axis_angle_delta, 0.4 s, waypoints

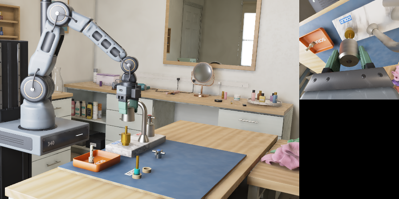R 396 171 194, 1 0 -100, 18 98 0, 51. Base. Camera 1169 -1076 470, -47 87 -15, 87 48 5

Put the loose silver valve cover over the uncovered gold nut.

position: -1.0 0.6 -0.6; rotation: 0.43 0.90 -0.08 0.3; gripper: 4.1
base: 0.0 0.0 0.0
